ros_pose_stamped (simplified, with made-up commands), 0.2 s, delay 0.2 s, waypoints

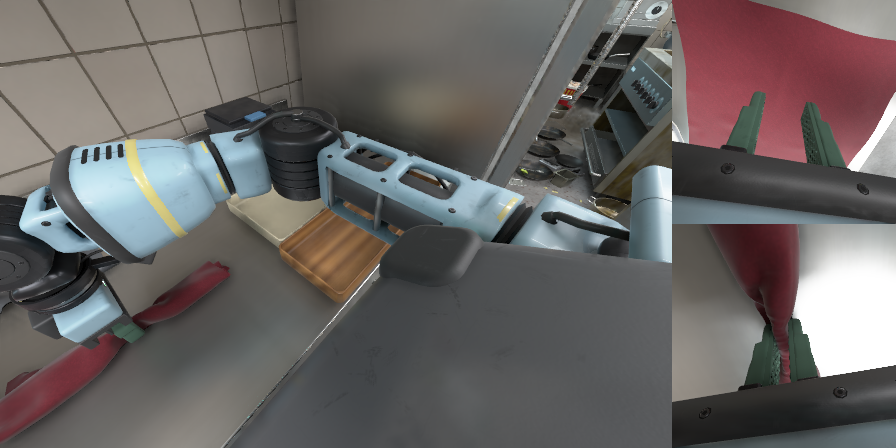R 514 39 17, 0 1 -100, -100 -2 0, 10. L 492 325 124, 0 0 -100, -100 0 0, 35. Base. Head -49 46. Camera 177 -61 405, 46 -52 -72, -75 -66 0
right_pose: {position: {x: 0.5141, y: 0.0389, z: 0.0173}, orientation: {x: -0.714, y: 0.700, z: 0.004, w: 0.004}}
right_gripper: {position: 0.0101}
left_pose: {position: {x: 0.4917, y: 0.3246, z: 0.1241}, orientation: {x: -0.709, y: 0.705, z: 0.000, w: 0.001}}
left_gripper: {position: 0.0353}
base: {forward: 0.0000, left: 0.0000, turn_left: 0.000}
head: {pan: -0.851, tilt: 0.801}

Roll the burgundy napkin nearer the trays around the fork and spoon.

right_pose: {position: {x: 0.5141, y: 0.0389, z: 0.0473}, orientation: {x: -0.713, y: 0.701, z: 0.003, w: 0.006}}
right_gripper: {position: 0.0071}
left_pose: {position: {x: 0.4924, y: 0.3242, z: 0.1237}, orientation: {x: -0.709, y: 0.705, z: -0.004, w: -0.001}}
base: {forward: -0.0002, left: -0.0002, turn_left: 0.000}
head: {pan: -0.848, tilt: 0.801}
